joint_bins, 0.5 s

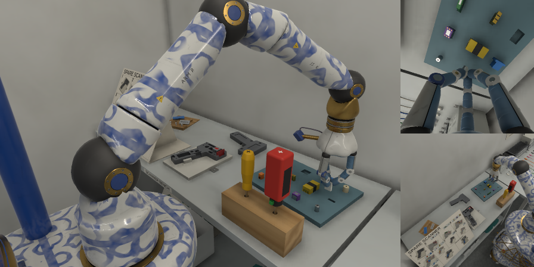R joints 2 44 -23 85 19 55 -25, 572 -156 871, 1 1 -100, 100 -10 1, 4, tips 0 -13 147, 7 5 148, -7 5 147. Torso joints 498. Base. Camera -70 -424 1303, 57 71 -42, 77 -64 -5

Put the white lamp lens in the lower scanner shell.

84 109 128 152 123 122 163 0 128 128 128 128 128 128 128 128 128 128 128 128 128
